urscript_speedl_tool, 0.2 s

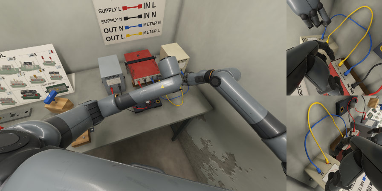R 274 504 492, 6 51 86, -93 34 -13, 28, tips 17 16 108, 27 76 109, 6 44 75, -13 40 67. L 92 490 469, -50 74 45, -84 -30 -45, 27, tips 17 -16 107, 27 -76 109, 6 -44 75, -13 -40 67. Base. Head 12 55. Camera 635, 0 82 58, 100 0 0

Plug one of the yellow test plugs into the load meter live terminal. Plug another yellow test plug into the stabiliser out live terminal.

speedl(in_tool([0.000, 0.000, 0.000, 0.00, 0.00, 0.00]), a=5) # right
rq_move(180) # right
set_thumb([0.000, 0.000, 0.000]) # right
set_index([0.000, 0.000, 0.000]) # right
set_middle([0.000, 0.000, 0.000]) # right
set_ring([0.000, 0.000, 0.000]) # right
speedl(in_tool([-0.002, 0.019, -0.015, 0.00, 0.00, 0.00]), a=5) # left
rq_move(181) # left
set_thumb([0.000, 0.000, 0.000]) # left
set_index([0.000, 0.000, 0.000]) # left
set_middle([0.000, 0.000, 0.000]) # left
set_ring([0.000, 0.000, 0.000]) # left
set_base([0.000, 0.000, 0.00])
set_head([0.00, 0.00])
